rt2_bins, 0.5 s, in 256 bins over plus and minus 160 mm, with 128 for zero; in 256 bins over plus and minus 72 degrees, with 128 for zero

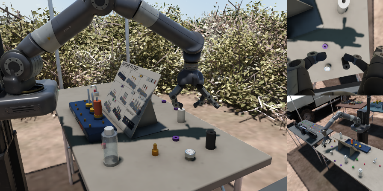R 721 -112 149, -1 4 -100, 99 -16 -1, 48, tips 0 -37 159, 30 122 159, 0 35 160, -30 122 159. Base. Camera 256 -973 518, 27 91 -31, 96 -29 -2

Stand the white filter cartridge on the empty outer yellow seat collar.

0 155 203 103 126 129 143 173 128 128 128 128 128 128 128 128 128 128 128 128 128 128 128
